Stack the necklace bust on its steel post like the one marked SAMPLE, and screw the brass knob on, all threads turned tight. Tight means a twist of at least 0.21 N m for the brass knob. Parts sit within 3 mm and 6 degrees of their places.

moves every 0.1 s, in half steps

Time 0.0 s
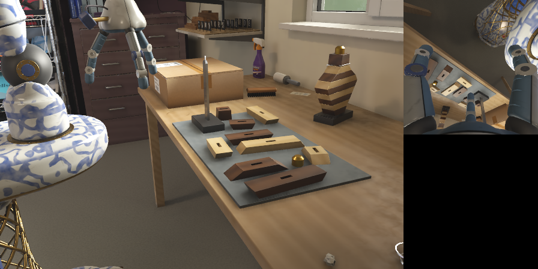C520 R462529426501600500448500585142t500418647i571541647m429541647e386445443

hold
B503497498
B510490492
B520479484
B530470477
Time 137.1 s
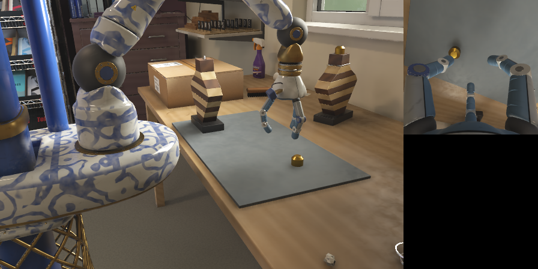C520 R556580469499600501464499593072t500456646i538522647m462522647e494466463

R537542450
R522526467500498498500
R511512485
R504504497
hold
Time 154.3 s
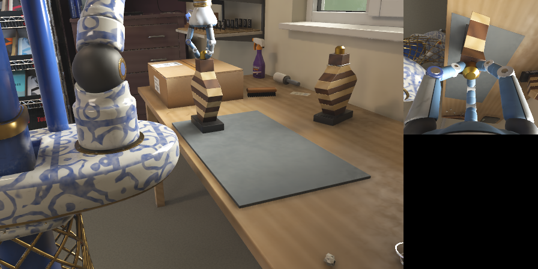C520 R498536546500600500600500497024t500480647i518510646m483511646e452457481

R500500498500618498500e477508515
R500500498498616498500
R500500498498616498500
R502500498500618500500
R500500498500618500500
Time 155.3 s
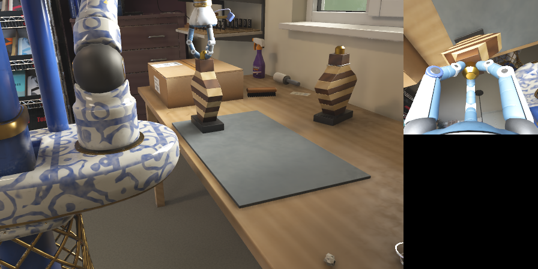C520 R499536546500600501446501416024t500480647i518510646m483510646e441463490

R500498498498526500500
hold
hold
R500498498500496500500t500513494i484494492m515488491
R500498498500490500500t500505499i494498498m505496498
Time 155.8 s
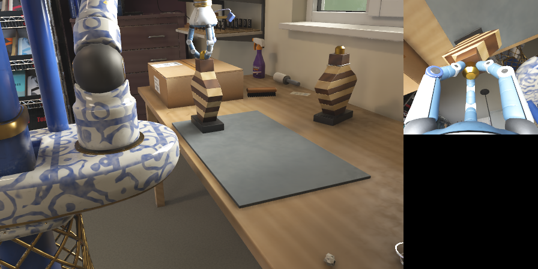C520 R499536546500600500443500418025t500480647i517510646m482510647e440463490

R500498498500484500500t500499500i501500500m500501500
R500498498500474500500t500499500m500501500
R498498500500454500500t500499499i502500499m499501499
R500498500500434500500t500499499i502501499m499502499
R500498498500412500500t500495499i505503500m496503500
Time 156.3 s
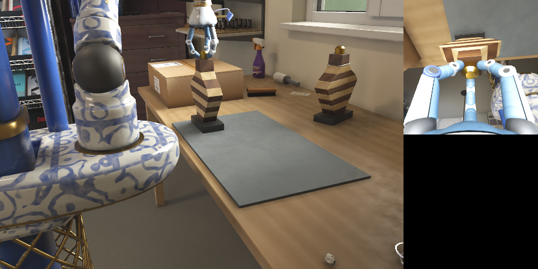C520 R499536546500600500482500402031t500477647i520511646m480512646e442462488

R500498500500394502500t500492499i507504500m494504500
R500498500500386502500t500494500e518490486
R500500500500384502500i503502500
R498500500500384500500
R502500500502384500500
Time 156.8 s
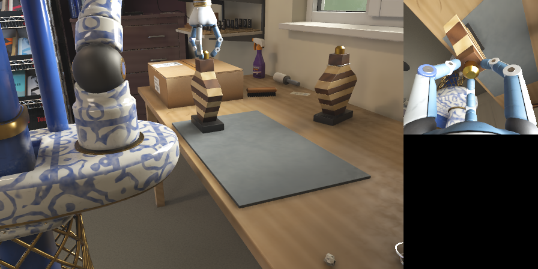C520 R499536546500600500577499436044t500470646i526515646m474515646e448459484

R502500500500384502500
R500500498500384502500
R500498500500384502500
R500498500500386502500e512496491
R500500500500386502500
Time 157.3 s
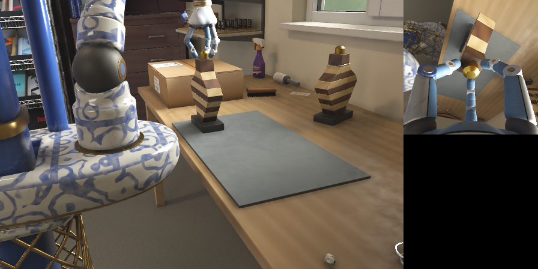C520 R498536546500600500593500537044t500470646i526515646m474515647e453457481

R500500500500384500500
R500500500500384500500
R500500500500384502500
R500500500500384502500
R500498498500384502500e511498492
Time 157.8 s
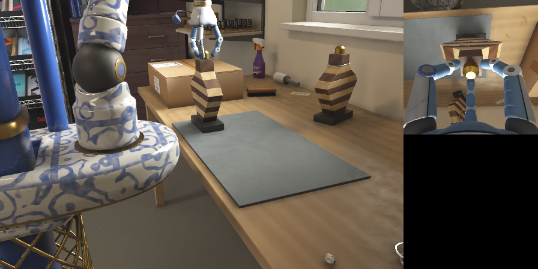C520 R499536546500600500511500599044t500470646i526515646m474515647e458456478

R498500498500384502500
R498500500500384500500
R502500500500384500500
R500498500500384502500
R500500500500386502500
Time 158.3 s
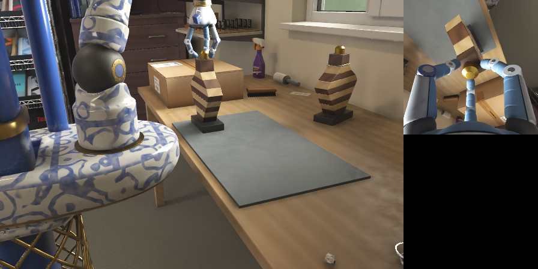C520 R499536546500600500418500557044t500470646i526515646m474515647e461456476

R500500500500386500500
R500500500500384500500e509500494
R500498500500384502500
R500498500500384502500
R502500500502392502500
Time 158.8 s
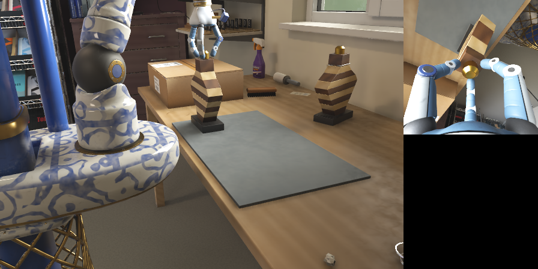C520 R499536546500600500410500455044t500470646i526515646m474515647e465456474

R500500500502432502500
R500500498500476500500
hold
R500500500500500500500
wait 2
R500498500500504500500t500503500i498499500m502499500
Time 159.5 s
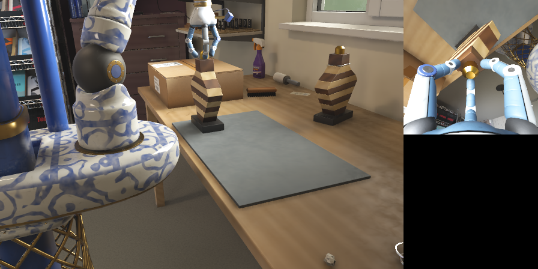C520 R499536546500600500421500438044t500470646i526515646m474515647e466456473

R500498500500506500500t500505500i497498500m504497500
R500500500500506500500i496498500
Rt500505500m504497500
Rt500505500i496498500m504498500
Rt500505500m504498500
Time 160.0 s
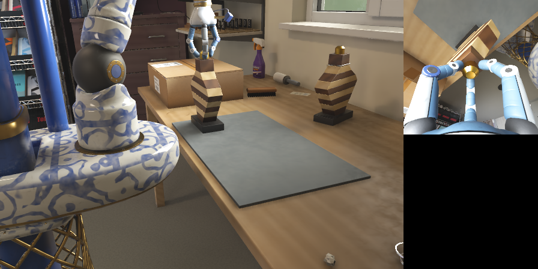C520 R499536546500600500419500441033t500477646i522513646m479512647e466456474

Rt500505500i497498500m504498500
Rt500499500i497498500m504498500
Ri496498501m500500499
R500500500500504500500t500504498i497498499m504497498
R502500500500532500500t500512496i490494495m512493494
R502500500500566500500t500514495i486492492m516491493
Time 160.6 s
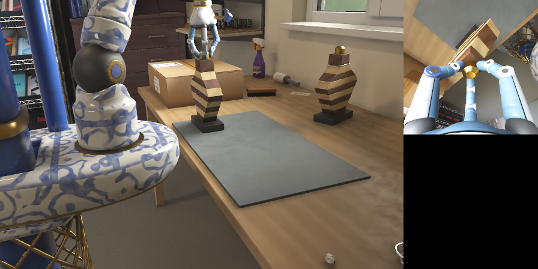C520 R499536546500600500414500449027t500479646i518510647m481511646e466456474

R500500500500594498500m515491492
R500500498500610498500t500512495i485492492m515490492e480500510
R500498498500616500500t500514494i483491491m517489491
R500498498498616500500t500515493i482490490m519488489
R500500498498616500500t500516493i481490489m520488489
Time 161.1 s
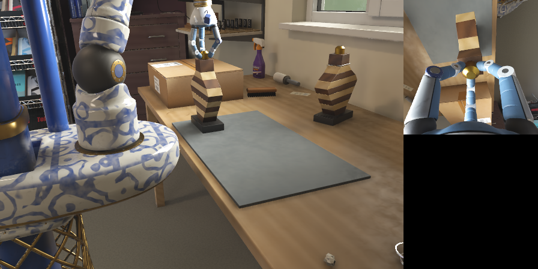C520 R499536546500600500410500543025t500480646i518510646m482511646e462456476

R500500498500618498500
R500500498500618498500
R500500500498618500500
R500500500498618500500e480502514
R500500500500618498500
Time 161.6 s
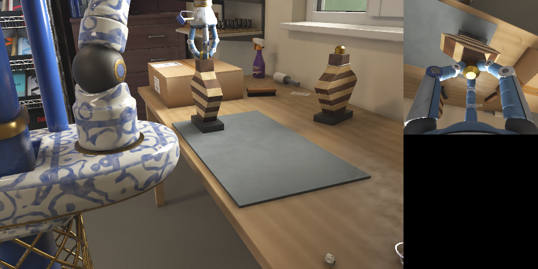C520 R499536546500600500497500600025t500480646i518510646m483511646e458456478

R498500500500618498500
R500500500500616500500
R500500500500616500500
R500500500500618498500
R500500500500618498500t500516492i480491489
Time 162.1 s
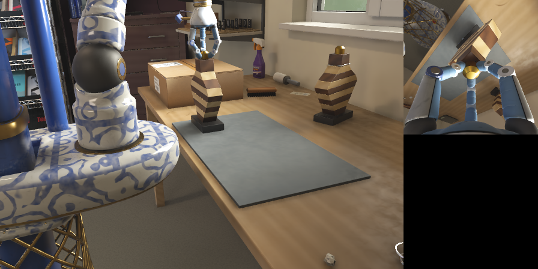C520 R499536546500600500587500549025t500480646i518510646m483511646e454457480

R500500500500616500500e478508513
R500500500500618500500
R500500500500618498500
R502500500500618498500
R502500500500618498500
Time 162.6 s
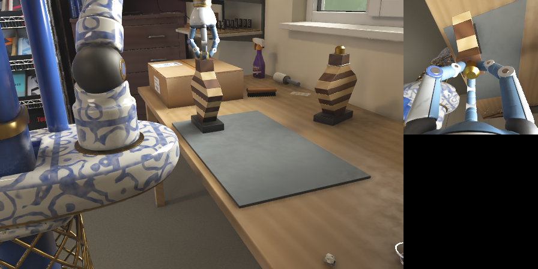C520 R498536546500600500584500445025t500480646i518510646m483511646e449459484

R502500500500616498500
R502500500500618498500
R502500500500618500500i480492489m520488488e475514519
R502500500500618500500
R502498498500616498500
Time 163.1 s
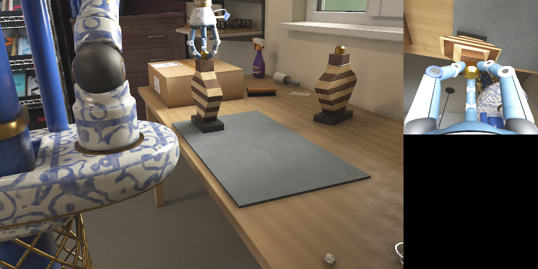C520 R498536546499600500490500400025t500481646i518511646m482511646e443462488

R502498498498608498500
R502498498500570500500
R502498498500526500500
hold
hold
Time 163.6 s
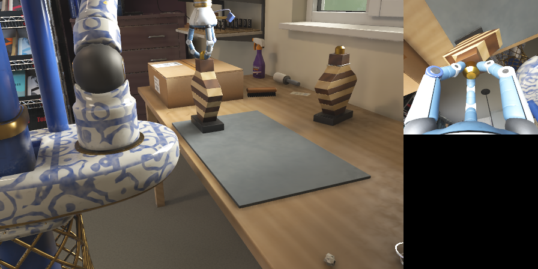C520 R499536546500600500441500419025t500481646i517511646m482511646e440463490

R502498498500496500500t500512495i485493493m516491492
R502498498500492500500t500504498i495498498m506497498
R502498498500482500500t500499500i501500500m499500500
R502498498500472500500t500499500i501500500m499500500
R500498498500454500500t500498500i502500500m499501500
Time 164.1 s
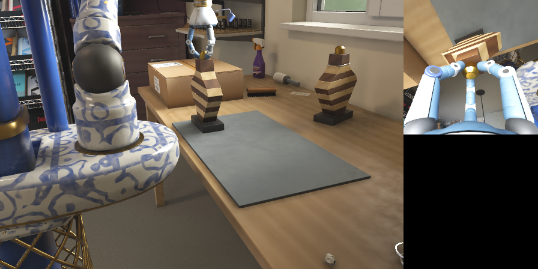C520 R499536546500600500452500413029t500479647i518512646m479511647e441463490

R500498500500434500500t500498500i502501500
R500498500500410500500t500494500i506503500m496503500
R500498500500394500500t500492500i507503500m495503500e516490487
R500498498500386500500t500494500i505502500
R498500500500384500500i503501500
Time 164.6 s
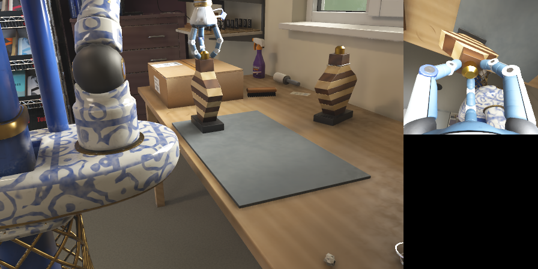C520 R499536546500600500533500406042t500471647i525515646m476514647e446460486

R500500500500384502500
R500500500500384502500
R500498500500384502500m499500500
R500500500500384500500
R500500500500384500500e512494491
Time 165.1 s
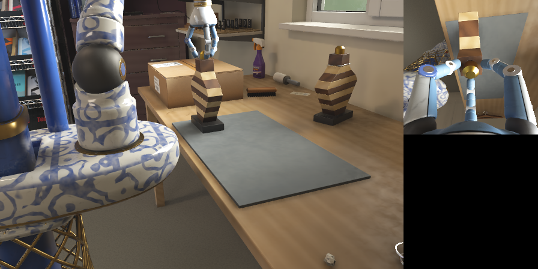C520 R499536546500600500599500484044t500470647i526515646m474515647e451458482

R500500500500384502500
R500500500500384502500
R502498500500386502500
R500498498500384502500
R500500498500384502500
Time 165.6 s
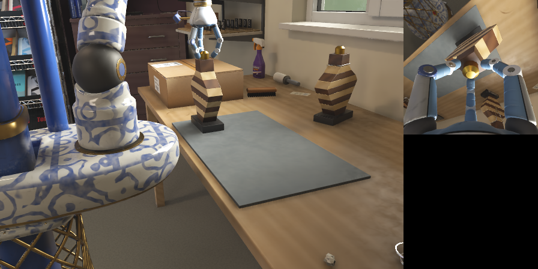C520 R499536546500600500561500580044t500470647i526515646m474515647e456456479

R500500500500384502500e511498494
R500500500500384502500
R498500500500384500500
R500500500500386500500
R500500500500386502500
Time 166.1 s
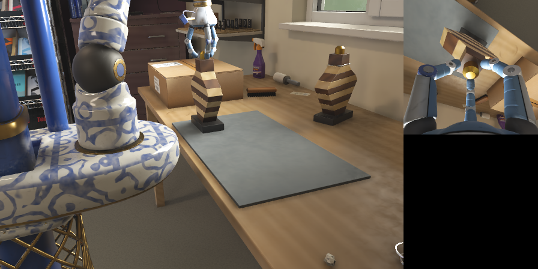C520 R499536546500600500459500591044t500470647i526515646m474515647e460456477

R502500500500384502500
R500498500502384502500
R500498500502384500500e509500492
R500500500500384500500
R500500500500384500500
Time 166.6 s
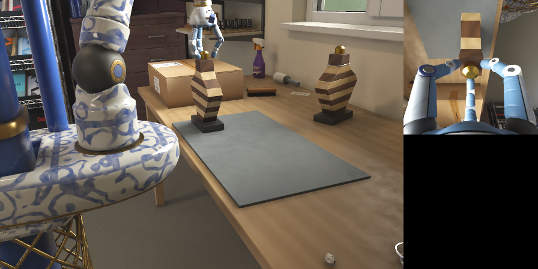C520 R499536546500600500400500507044t500470647i526515646m474515647e463456475

R500500500500384502500
R500498498500392502500
R500498500500432500500
hold
R500500500500496500500
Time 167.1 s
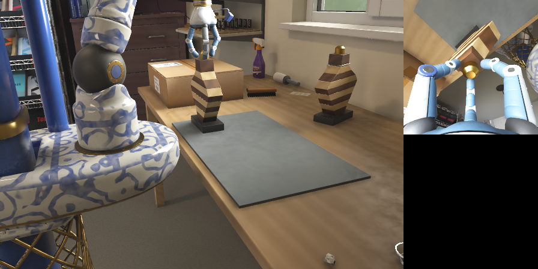C520 R499536546500600500421500438044t500470647i526515646m474515647e467456474

hold
R500500498
hold
Rt500503500i498499500m503498500
R500500500500504500500t500505500i496498500m505497500
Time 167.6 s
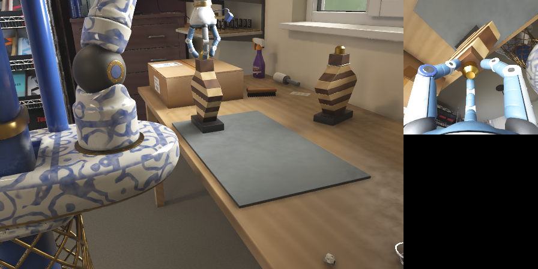C520 R499536546500600500421500438043t500470647i526515646m474515647e467456474

R500502500500506500500t500505500
Rt500505500i496498500m505497500
R500500498500502500500t500505500i496497500m505497500
Rt500505500m505497500
Rt500501500i496497500m505497500
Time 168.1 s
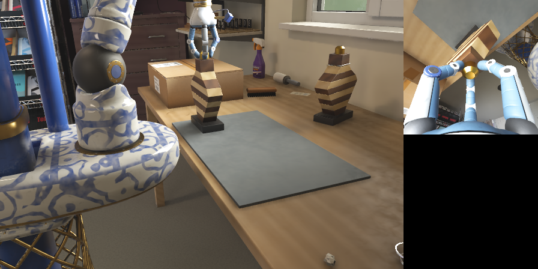C520 R499536546500600500420500441029t500477647i520512646m481511647e466456473

Rt500500499i496498500m501500499
Ri496498500
Rt500508497i494497497m509495496
R500500500500506500500t500514495i488493493m517490492
R500500500500534500500t500514495i487492493m518490492
R500500500500566500500i487493493
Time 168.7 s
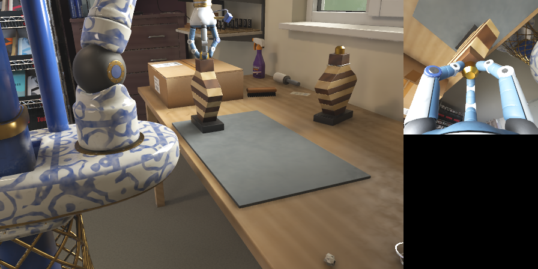C520 R499536546500600500414500449025t500479646i518509646m483510647e466456474

R500500500500592500500m515489492e481498508
R502500500500608498500t500513495i485494493m516488491
R500500500500616498500t500514494i483492491m518487489
R500500498500618498500t500516493i481491490m520486488
R502500498500618500500i480491489m521485487
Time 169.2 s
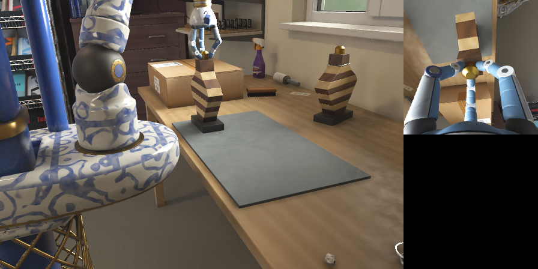C520 R499536546500600500410500543025t500479646i518509646m483511647e462456475

R502500498498618500500
R502500498498616500500
R500500500500616498500
R500500498500618498500
R502500498500618500500e480504512
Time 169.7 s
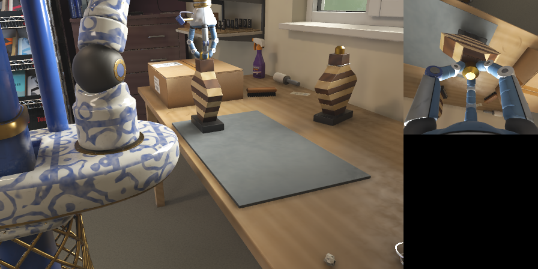C520 R499536546500600500496500600024t500480646i518510646m483511647e458456477

R502500498498618500500i480491489m520484487
R500500498498618500500
R502500498500618498500
R502500498500618498500
R502500498500618500500
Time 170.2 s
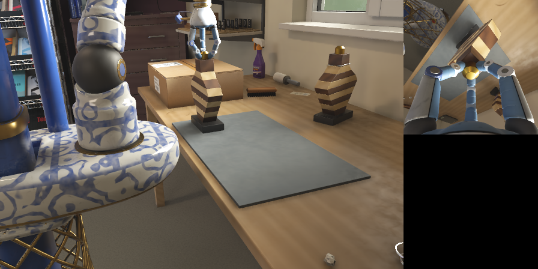C520 R499536546500600500587500549025t500480646i518510646m483511647e454457480

R502500498500618500500i479492489m520484487
R500500498498616500500e479506515
R500500498498616500500
R500500498500618498500
R500500498500618498500
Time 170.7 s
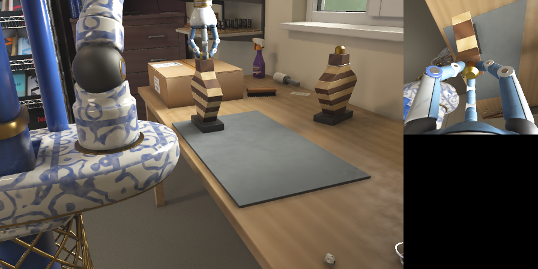C520 R499536546500600500584500446025t500479646i518510646m483510647e449458484

R500500498500618498500
R502500498500618498500e475512517
R500500498500616500500
R500500498500618500500
R500500498500618500500i479493489m520484488
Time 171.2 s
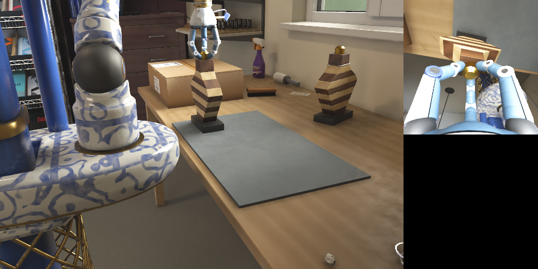C520 R499537546500600501490501400024t500479646i517510646m483510647e443461488

R500500500498610498500
R500500500498568498500
R500500500500524500500
R500500500500504500500
hold
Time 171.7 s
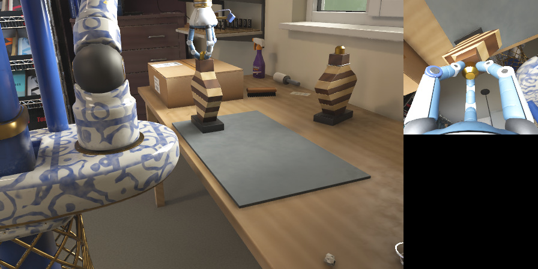C520 R499537546500600500442500419025t500479646i517510646m482510647e441463490

hold
R500498500500496500500t500512495i484494492m516488491
R500498500500492500500t500504499i494498498m506496498
R500498500500484500500t500499500i501500500m500501500
R500498500500474500500t500499500i501500500m499501500
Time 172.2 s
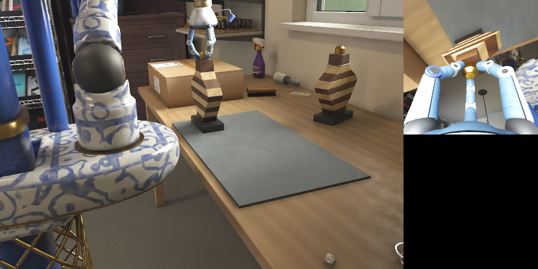C520 R499536546500600500447500415027t500478647i517511646m481510648e441463490

R500498500500456500500t500498499i502500499m499501499
R500500498500436500500t500498499i502501499m499501499e509494492
R502500498500414500500t500495500i505502500m495504500
R500498500500396502500t500493500i507504500m492505499
R500498500500388502500t500495501i506503501m494504500
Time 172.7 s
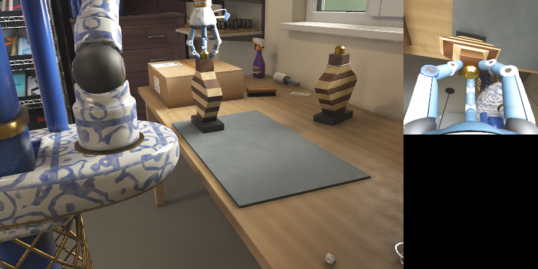C520 R499536546500600500511500401038t500473647i522513646m476514647e445461487

R500500500500388500500t500498500m497502499
R500500500500390500500
R500498500500388502500m501500500e514492489
R500498500500388502500
R500500498500388502500
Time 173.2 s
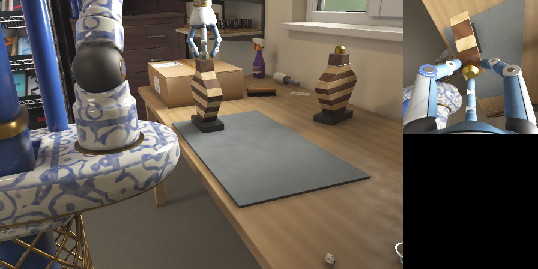C520 R499536546500600500591500459044t500471647i526515647m474516647e449458483

R500500498500388502500
R500500500500390502500
R500500500500388502500
R500500500500388502500
R500498500502388502500
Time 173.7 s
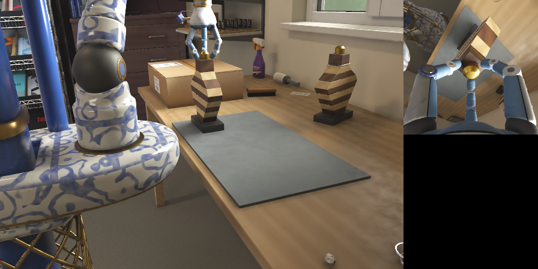C520 R499536546500600500581500558044t500471647i526515647m474515647e455457480

R500500500502388500500e509498492
R500500500500390500500
R498500500500388500500
R500500500500388502500
R500500500500388502500
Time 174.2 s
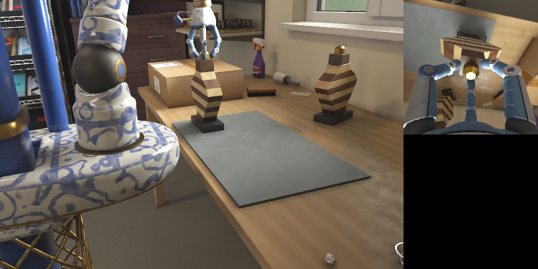C520 R499536546500600500491500600044t500471647i526515647m474515647e458456477

R500498500500388500500
R500498500500388500500
R500500498500390502500
R500500500500390502500e509498496
R500500500500388500500
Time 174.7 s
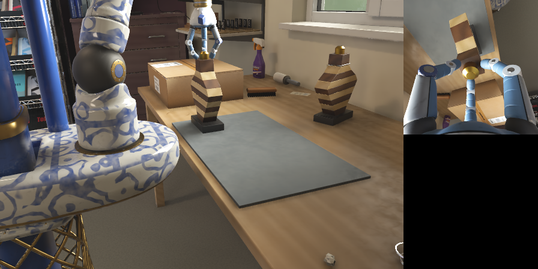C520 R499536546500600500410500543044t500471647i526515647m474515647e462456475

R498500500500394500500
R502500500500434500500
hold
hold
R500500498500500500500
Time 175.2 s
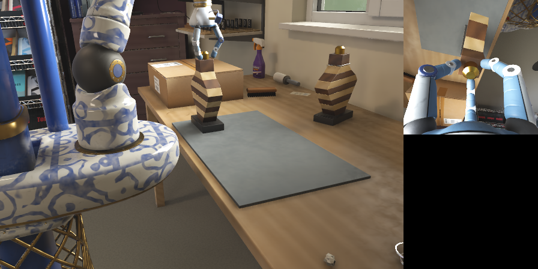C520 R499536546500600500400500494044t500471647i526515647m474515647e464456475

hold
R500498500
Rt500503500i498499500m502498500
R500500500500504500500t500505500i496497500m504497500
R498500498500506500500t500505500m504497500
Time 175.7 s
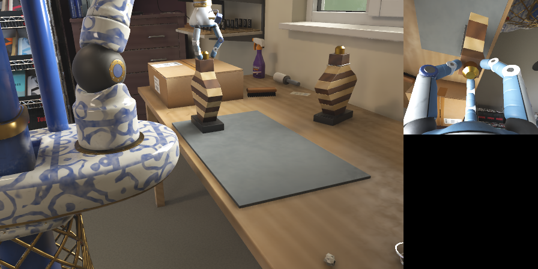C520 R499536546500600500400500495040t500473647i524514647m476514647e464456475

Rt500505500i496497500m504497500
R500500500500502500500t500505500i495498500m505497500
R502500500t500505500i495498500
Rt500499500i495498500m505498500
Ri498499500m501500500
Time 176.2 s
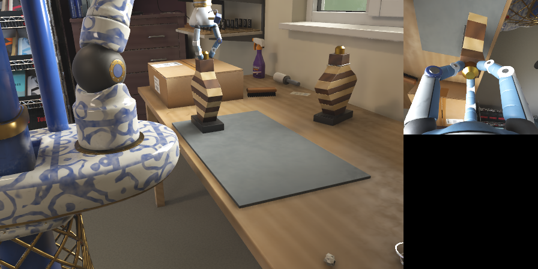C520 R499536546500600500400500497029t500477647i519511647m481511647e464456475

Rt500507497i493495496m508495496
Rt500514495i485491492m516491492
R500500500500506500500t500518492i480488488m521488487
R500498500500534500500m521488488
R500498500500564500500
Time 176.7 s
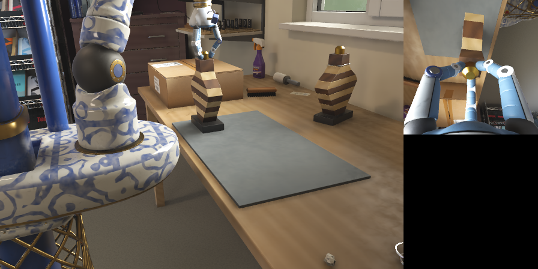C520 R499536546500600500401500514025t500480646i518509646m483512646e463456475

R500498500500590500500i480490489m519487489
R500498498500604500500i479491489
R500500498500610498500
R500500498500610498500e479502508
R500500498500610498500
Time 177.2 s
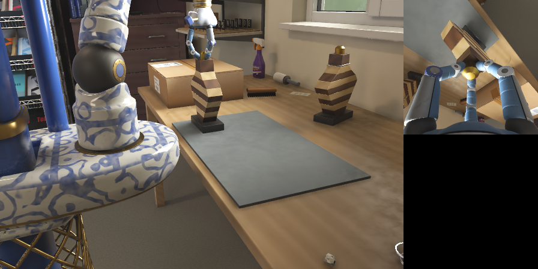C520 R499537546500600500455500589025t500480646i518509646m483512646e460456477

R500500498500612500500t500515493i479491489m518485489
R502500498500612500500
R502500498500610498500
R500500498498610498500
R500500498500612500500i478492489m516484489
